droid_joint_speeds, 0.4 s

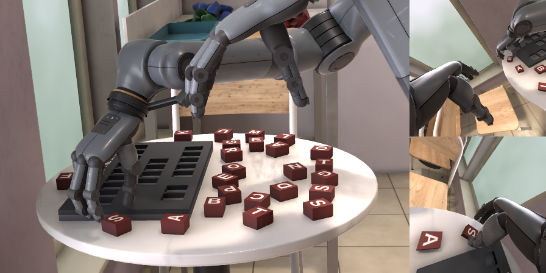R joints 34 30 -40 89 46 -59 -3, 629 -73 46, 0 0 -100, 70 71 0, 45, tips 17 15 124, 26 77 125, 6 78 124, -13 40 67. L joints 9 -2 -33 139 -19 -115 23, 427 100 236, 0 0 -100, -100 0 0, 96, tips 17 13 122, 29 -106 123, 6 -107 125, -18 -107 121. Torso joints 604. Base. Camera 468 873 419, 2 -96 -28, -100 0 -6

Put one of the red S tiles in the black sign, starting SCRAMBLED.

[-0.06, -0.01, -0.03, -0.08, -0.02, 0.12, -0.09, 0.64, 0.000, 0.018, 0.000, 0.000, -0.012, 0.000, 0.000, -0.011, 0.003, 0.000, 0.000, 0.000, 0.00, 0.00, 0.00, 0.00, 0.00, 0.00, 0.00, 0.00, 0.000, 0.000, 0.000, 0.000, 0.000, 0.000, 0.000, 0.000, 0.000, 0.000, 0.000, 0.000, 0.000, 0.000, 0.000, 0.000]
